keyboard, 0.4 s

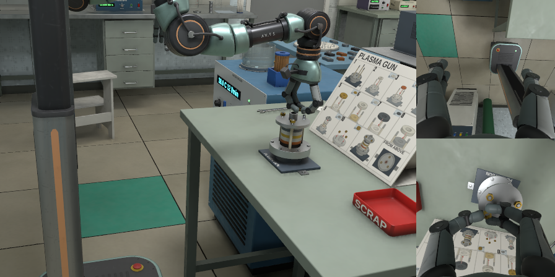R 264 401 1213, 0 100 1, -60 0 80, 0, tips 0 -10 128, 12 7 130, -12 7 130. L -149 330 1730, 0 100 0, 30 0 -95, 126, tips 0 75 145, 12 -74 147, -12 -74 147. Base. Camera 554, 2 37 93, 100 -4 0

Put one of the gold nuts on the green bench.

R> a44 f5 s81 x1 L> s1
